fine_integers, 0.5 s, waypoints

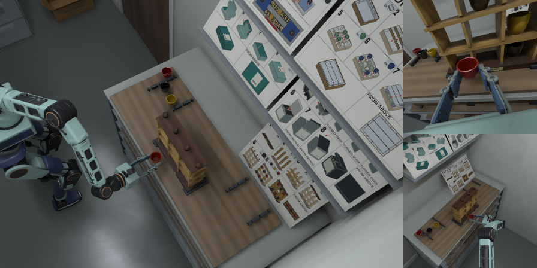R 480 -500 88, 92 15 -37, 16 -99 0, 45. Base. Camera 220 -1092 1744, 28 32 -90, 83 -55 7
48006,-49997,8787,-25186,-1997,-17086,4534,0,0,0

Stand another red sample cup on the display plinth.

50117,-54528,7281,-26114,234,-17733,3742,4,-22,0
